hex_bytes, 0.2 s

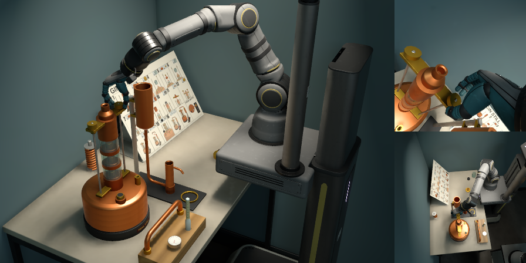R -237 715 1309, 0 100 -1, -92 0 40, 36, tips 13 10 104, 18 58 106, 3 58 106. Base. Camera 1841, 0 53 85, 100 0 0

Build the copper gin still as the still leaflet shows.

8117D37EE8017FB626A6D8028618058008387F580D8517F6800800800
